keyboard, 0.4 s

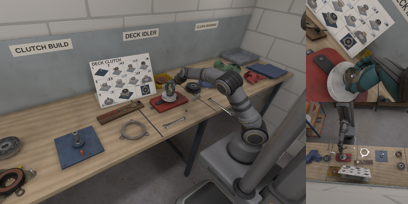R 151 648 974, 0 100 0, -55 0 84, 42, tips 13 9 105, 20 65 105, 6 63 105. Base. Camera 735, 3 61 79, 100 -5 0

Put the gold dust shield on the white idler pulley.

> f9 x15
